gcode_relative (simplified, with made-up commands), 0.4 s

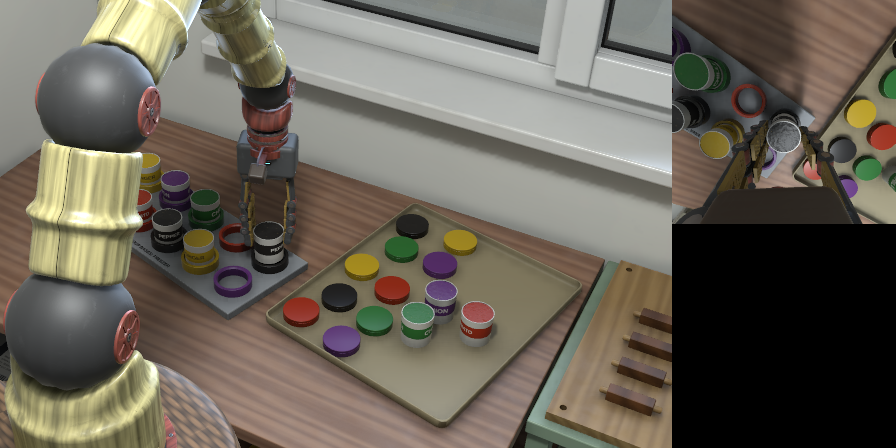R 564 308 85, -1 0 -100, 64 -77 -1, 49. Base. Camera -318 -705 1117, 57 56 -60, 71 -70 2

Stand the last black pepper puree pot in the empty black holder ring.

G91 G1 X-0.4 Y-0.4 Z-12.3 A0.0 B0.0 C0.0 S45.9
